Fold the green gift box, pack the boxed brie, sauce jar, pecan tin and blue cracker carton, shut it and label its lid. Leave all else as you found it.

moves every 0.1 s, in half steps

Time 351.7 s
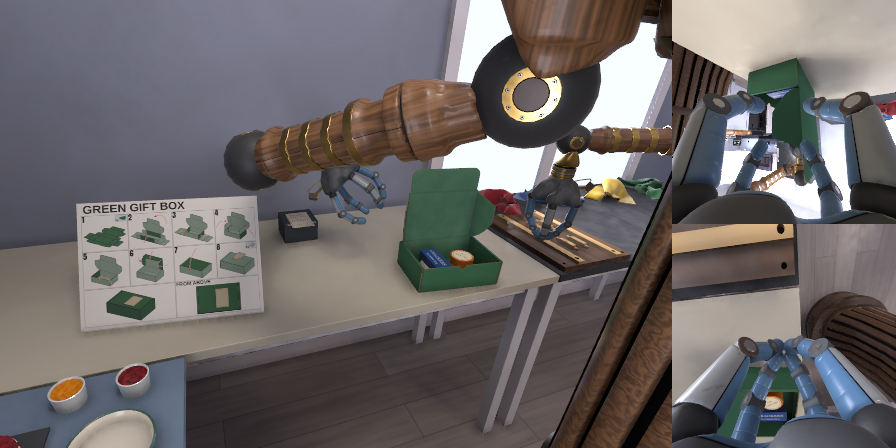C526 R662623502500600500448500415006t500487679i513500679m500513679r487500679e758539463 L531608506575564484471554579081t500550679i551500679m501450678r450500679e466549414

R480484503 L503498497t500497500i496500500m499502501r503500500
R459468507 L506498497500498500500t500491500i491500500m499508501r509500500
R443454511 Lt500488500i488500500m500511500r512500500
R433442513 Lt500488500i488500500m500513500r512500500
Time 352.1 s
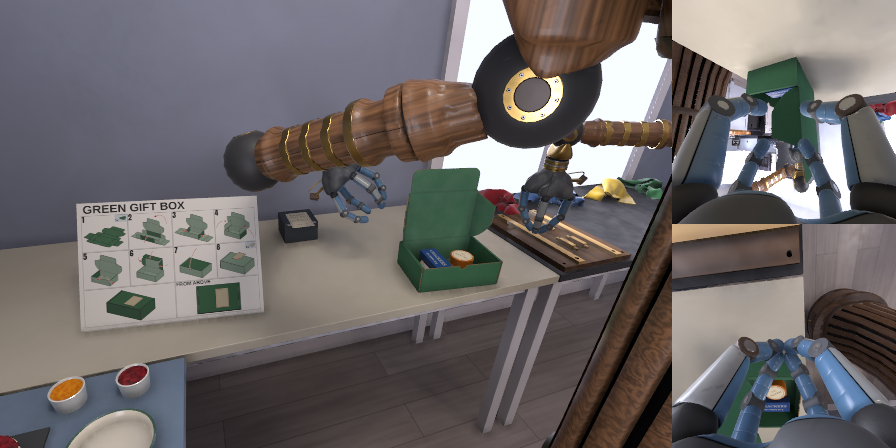C526 R654617504500600500448500415006t500487679i513500679m500513679r487500679e753537471 L532608506575564484470554578067t500542679i543500679m500456679r457500679e466549413

R429436511 Lt500496499i494500498m500507498r506500498
R431436507 Lt500486495i479500492m500521492r520500492
R434434507 Lt500498500i497500500m500503500r503500500
R432434508 Lt500492497i489500496m500511496r511500496
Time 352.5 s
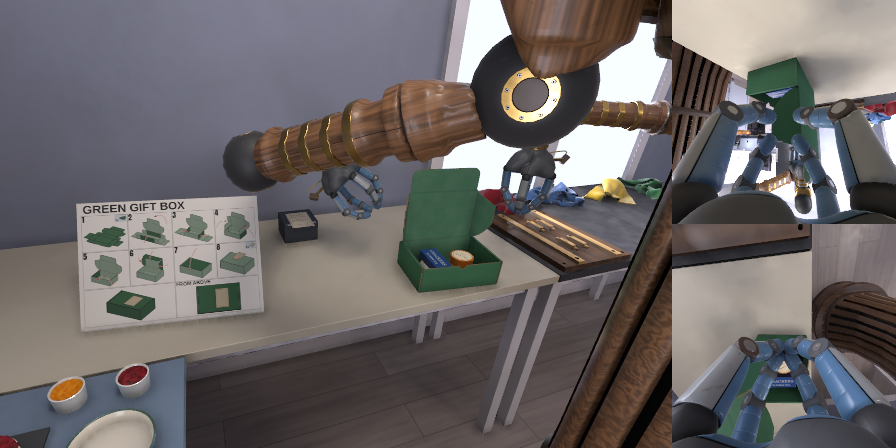C526 R639602506500600500448500415006t500487679i513500679m500513679r487500679e741532485 L531608506575564484470554578038t500530676i527500675m500472675r472500675e466549413

R432434508e436468558 Lt500505503i507500504m500493504r493500504
R432436508e433464555
R432436511e432468551
R431438513e426468548
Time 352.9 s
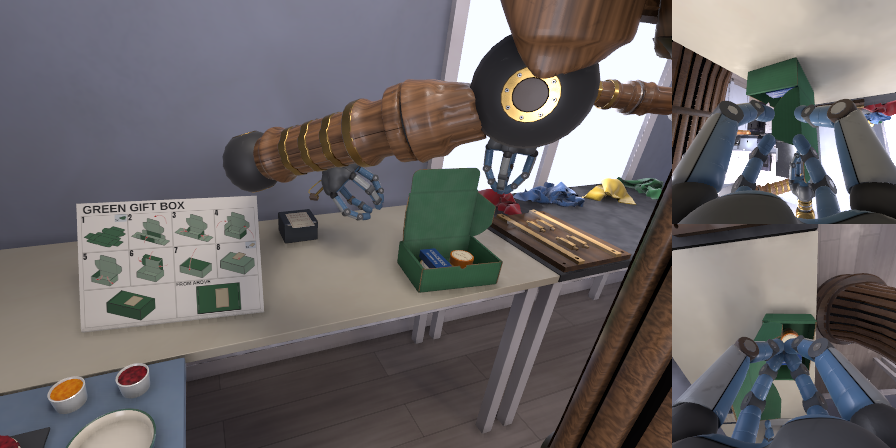C526 R623588509500600500448500415006t500487679i513500679m500513679r487500679e726525497 L531608506575564484470554578049t500535679i533500679m500466678r466500678e466549413

R431442518e428468544
R428446521500502500500e425468541 Li501500500
R426450525
R426456531
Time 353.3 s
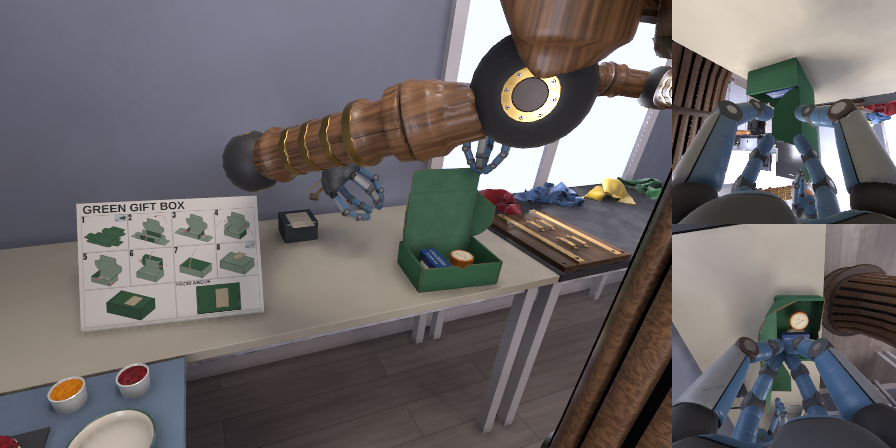C526 R607576514501600500447500415006t500487679i513500679m500513679r487500679e710517506 L531608506575564484470554578050t500535679i534500679m500466679r466500678e466549413

R438468531
R455480525
R477492514
hold
